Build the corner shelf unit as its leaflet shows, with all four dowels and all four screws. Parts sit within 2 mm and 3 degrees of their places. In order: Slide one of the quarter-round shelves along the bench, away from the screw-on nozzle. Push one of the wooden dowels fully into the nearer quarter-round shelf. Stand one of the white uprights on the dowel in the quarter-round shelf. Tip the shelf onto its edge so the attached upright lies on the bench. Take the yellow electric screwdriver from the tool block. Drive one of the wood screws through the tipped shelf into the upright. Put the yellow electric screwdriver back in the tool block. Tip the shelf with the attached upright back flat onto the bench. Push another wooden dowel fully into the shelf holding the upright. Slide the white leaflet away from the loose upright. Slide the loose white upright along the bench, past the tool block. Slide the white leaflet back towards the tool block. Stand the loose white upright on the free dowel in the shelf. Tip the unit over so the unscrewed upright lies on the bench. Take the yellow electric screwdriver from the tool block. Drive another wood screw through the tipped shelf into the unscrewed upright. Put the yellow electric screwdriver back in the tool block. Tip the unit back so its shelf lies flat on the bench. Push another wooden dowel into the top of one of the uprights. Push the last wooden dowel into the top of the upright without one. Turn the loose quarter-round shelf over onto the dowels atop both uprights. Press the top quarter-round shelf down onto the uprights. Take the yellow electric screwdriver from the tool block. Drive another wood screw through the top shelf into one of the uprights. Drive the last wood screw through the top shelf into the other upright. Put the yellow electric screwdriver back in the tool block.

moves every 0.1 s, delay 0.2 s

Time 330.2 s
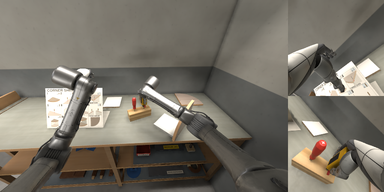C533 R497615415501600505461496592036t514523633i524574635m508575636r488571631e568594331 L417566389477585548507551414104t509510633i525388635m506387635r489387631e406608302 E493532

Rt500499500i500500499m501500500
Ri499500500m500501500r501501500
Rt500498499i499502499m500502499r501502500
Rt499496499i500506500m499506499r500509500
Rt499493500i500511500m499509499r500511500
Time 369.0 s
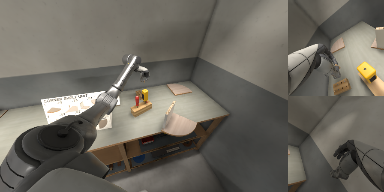C540 R649560330535579550536439571048t513518634i525583635m507582635r488583631e631605236 L500612438504600504413506451000t518459622i519439623m507452568r489453560e444599354 E531540

hold
hold
hold
hold
hold
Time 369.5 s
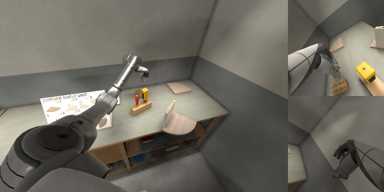C541 R649561329535580549536440572048t513518634i525583635m507582635r488583631e632604232 L500614436505600503413505451000t518459622i519439623m507452568r489453560e445598349 E531540

hold
hold
hold
L507499493500497500500
L516501487500494500500
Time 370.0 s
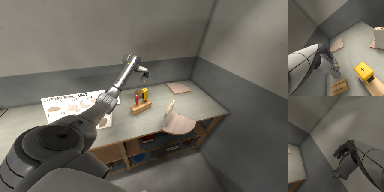C541 R649560329535580549536440572048t513518634i525583635m507582635r488583631e632604233 L500614437505600503413505451000t518459622i519439623m507452568r489453560e445598350 E531540

L528504481500491500500
L537505477500488500500
L543507474500486500500
L546506472501485500500
L545506471501484500500
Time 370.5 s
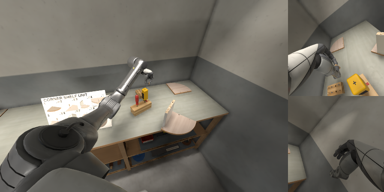C540 R649560329535580549536440571048t513518634i525583635m507582635r488583631e632604233 L511615430504600503420505440000t518459622i519439623m507452568r489453560e450605347 E531540

L545507471500484500500
L545507472500485500500
L545507472500485500500
L545507472500485500500
L545507472500485500500t500494497i500504498m500499500
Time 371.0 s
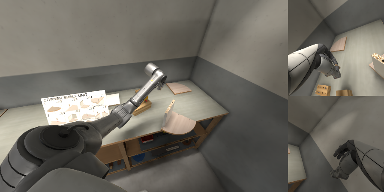C540 R649560329535580549536440571048t513518634i525583635m507582635r488583631e631604233 L535619416503600505441506420000t518459622i519439623m507452568r489453560e466615339 E531540

L545506472501485500500e531496491
L545508472500485500500e522489500
L542514474500486500500t500495498i501505498e518486505
L538522476500486499500e516486505
L530532481500489499500t500495498e512490503
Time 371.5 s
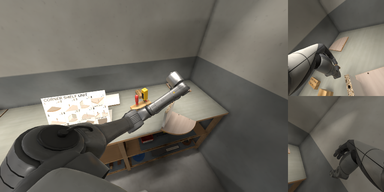C540 R649561329535580549536440571048t513518634i525583635m507582635r488583631e631604233 L560624402502600506466506406000t518458621i519439624m507451567r489453560e483615333 E531540

L522541486500492499500t500495498e511498496
L512548491499495499500t500495498e508508489
L504550496t500495498e504512487
L500550498t500495498e501512487
L498547499t500495498e501510489
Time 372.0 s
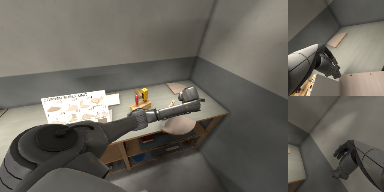C540 R649560329535580549536440571048t513518634i525583635m507582635r488583631e631604233 L575642393500600506484506402000t518458621i519439624m507451567r489453560e489613332 E531540

L498536499t500495498
L498525500t500495498
L498512500t500495498
Lt499495499
Lt499495499i501506498
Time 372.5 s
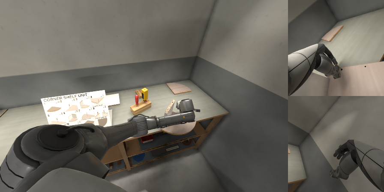C540 R649561329535580549536440571048t513518634i525583635m507582635r488583631e631604233 L576664392501600506484506401000t518458621i519439624m507451568r489453560e490618327 E531540

Lt499495498
Lt500495498
Lt500495498
L498498500t499495498
L497498500t499495498
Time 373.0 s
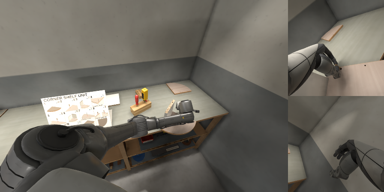C540 R649560329535580549536440571048t513518634i525583635m507582635r488583631e631604233 L575665392501600506484506401000t518459622i519439624m507451568r489453560e489618327 E531540

Lt499495498
Lt499494498
Lt499494498
Lt499494498
L499503500t499495498
L499509502t499495498
L499510502t499494498
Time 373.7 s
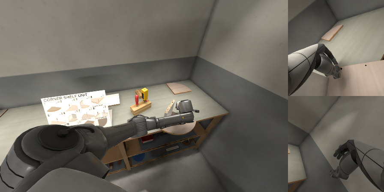C540 R649560329535580549536440571048t513518634i525583635m507582635r488583631e631604233 L575665393501600506484506401000t518459622i519439624m507451568r489453560e489618327 E531540

Lt499494498
Lt499495498
Lt499495498
L498499499t499495498
Lt499495498
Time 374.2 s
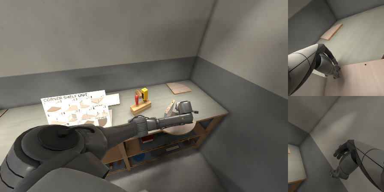C540 R649560329535580549536440571048t513518634i525583635m507582635r488583631e631604233 L575668393501600506484506401000t518459622i519439624m507451568r489453560e490618326 E531540

L498500499t499495498
Lt499494498
Lt499494498
Lt499495498
Lt499495498
Lt499495498
L499500499t499495498
L499501499t499495498
L498502499t499495498
Lt499495498
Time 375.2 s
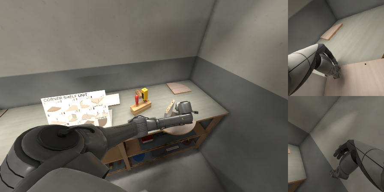C540 R649560329535580549536440571048t513518634i525583635m507582635r488583631e631604233 L575669393501600506484506401000t518459622i519439624m507451568r489453560e490619326 E531540

Lt499495499
L499500500t499495499
Lt499495499
L499499500t499495498
L498496500501500500500t499494498
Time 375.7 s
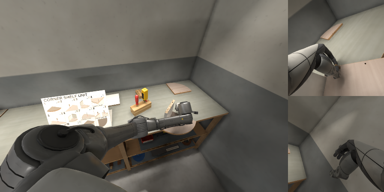C540 R649560329535580549536440571048t513518634i525583635m507582635r488583631e631604233 L575669393501600506484506401000t518459622i519439624m507451568r489453560e490619326 E531540

L498495500501499500500t499494498
Lt499495498
Lt499495498
Lt499495498
Lt499495498
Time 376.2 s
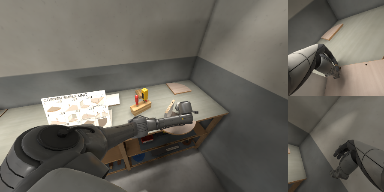C540 R649560329535580549536440571048t513518634i525583635m507582635r488583631e631604233 L575668393501600507485507401000t518459622i519439624m507451568r489453560e490619326 E531540

Lt499495498
L498500499t499495498
Lt499495498
Lt499495498
Lt499495498
L499499499t499495498
Lt499495498
Lt499495498
Lt499495498
L498500499t499495498
L498502499t499495498
Lt498495498
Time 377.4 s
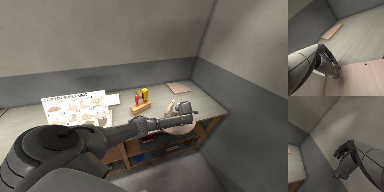C540 R649560329535580549536440571048t513518634i525583635m507582635r488583631e631604233 L575669393501600507485507401000t518459622i519440624m507451568r489453560e490619326 E531540

L499500500t498495499
Lt498495499
Lt498495499i501506497
Lt498494498
L498501499t498494498
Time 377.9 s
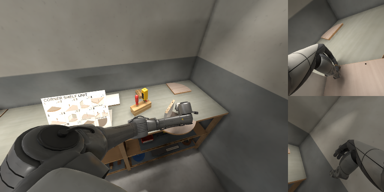C540 R649560329535580549536440571048t513518634i525583635m507582635r488583631e631604233 L575669393501600507485507401000t518459622i519440624m507451568r489453560e490619326 E531540

Lt498494498
Lt498495499
L499501500t498495499i501505498
Lt498495499
Lt498494499
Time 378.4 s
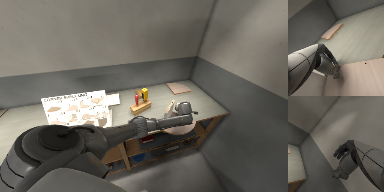C540 R649560329535580549536440571048t513518634i525583635m507582635r488583631e631604233 L575669393501600507485507401000t518459622i519440623m507451567r489453560e490619326 E531540

Lt499494498
L500498499t499494498
L501496499499501500500t499494498
L501496499t499494498
Lt499494498
Lt499494498
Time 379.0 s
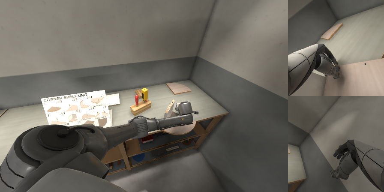C540 R649561329535580549536440571048t513518634i525583635m507582635r488583631e631604233 L575669393501600506484506401000t518459622i519440624m507451568r489453560e490619326 E531540

Lt499494498
Lt499494498
L499498500t499494498
Lt499494498
Lt499494498
L498499500t499494498
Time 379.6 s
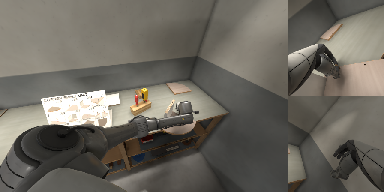C540 R649560329535580549536440571048t513518634i525583635m507582635r488583631e631604233 L576668393501600506484506401000t518459622i519440624m507451568r489453560e490618326 E531540

Lt499494498
Lt499494498
Lt499494498
L499501499t499494498
L499503499t499494498
Lt499494498
Lt499494498
L498500500t498494498
Lt498494498
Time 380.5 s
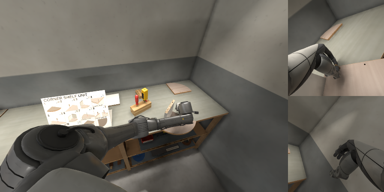C540 R649560329535580549536440571048t513518634i525583635m507582635r488583631e631604233 L576669393501600506484506401000t518459622i519440624m507451568r489453560e490619326 E531540

Lt498494498
L498498500t498494498
L497496501501499500500t498494498
Lt498494498
Lt498494498
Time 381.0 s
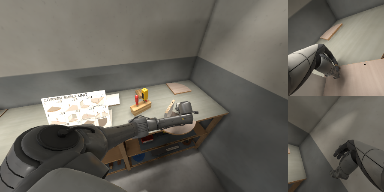C540 R649561329535580549536440571048t513518634i525583635m507582635r488583631e631604233 L575669393501600506484506401000t518459622i519440624m507451568r489453560e490619326 E531540

Lt498494498
Lt498494498
Lt498494498
L499498499t498494498
Lt498494498
Lt498494498
Lt498494498
Lt498494498
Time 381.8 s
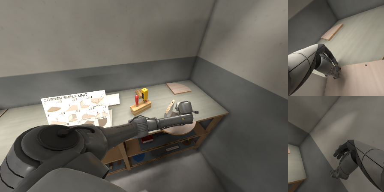C540 R649560329535580549536440571048t513518634i525583635m507582635r488583631e631604233 L575668394501600507485507401000t518459622i519440624m507451568r489453560e490619326 E531540

Lt498494498
Lt498494498
L499501499t498494498
L499503499t498494498
L498503499t498494498
L498501500t498494498
Lt498494498
Lt498494498
Lt498493497i501506497
